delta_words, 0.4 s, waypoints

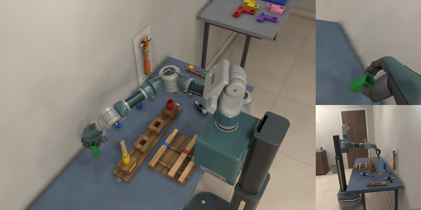R -350 1159 796, -2 100 1, -100 -2 0, 21, tips 16 31 124, 23 67 125, 6 67 125, -10 42 56, -22 41 51. Base. Camera 1304, -3 74 67, 100 4 0

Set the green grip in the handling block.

R right 91 up 33 away 27 cw 11 close 14t502517495i499491498m500491497r500501500l501499501 B499500500
